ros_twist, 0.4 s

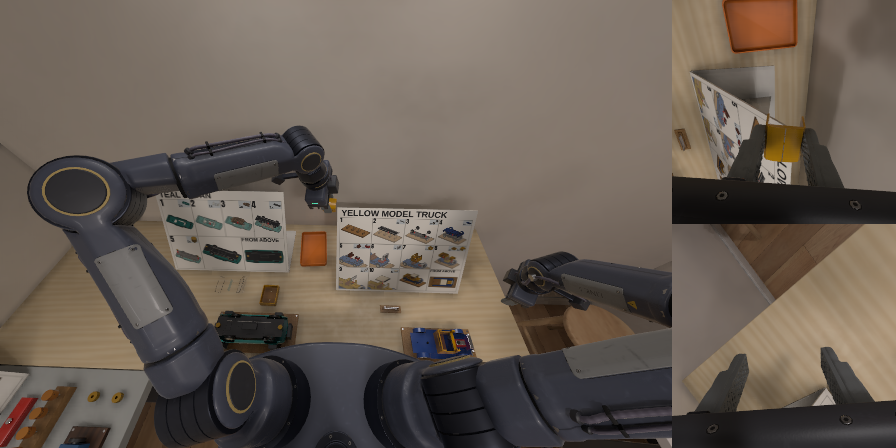R 335 -503 932, 22 -24 -94, -79 53 -32, 66. L 501 34 1111, 28 -19 -94, 95 -7 30, 33. Base. Camera 48 1 1582, 63 2 -78, 3 -100 0

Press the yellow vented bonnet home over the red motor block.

right_twist: {linear: {x: -0.002, y: 0.003, z: 0.002}, angular: {x: 0.00, y: 0.00, z: 0.00}}
right_gripper: {position: 0.066}
left_twist: {linear: {x: -0.003, y: 0.003, z: 0.001}, angular: {x: 0.00, y: 0.00, z: 0.00}}
left_gripper: {position: 0.000}
cmd_vel: {linear: {x: -0.127, y: -0.079}, angular: {z: 0.000}}
